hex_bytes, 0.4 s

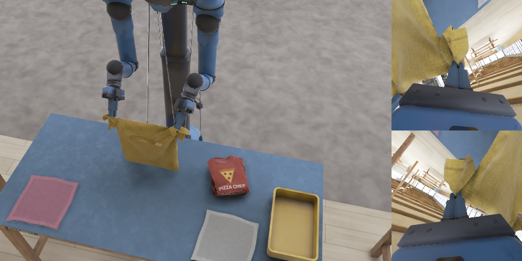R -368 1309 1190, -1 53 -85, 70 61 37, 3. L -66 1308 1121, -35 53 -77, 55 -55 -63, 4. Base. Camera 1691, 1 77 64, 100 -1 0

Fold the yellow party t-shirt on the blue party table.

800800800800800800F9A800800800800800800FBA800800800
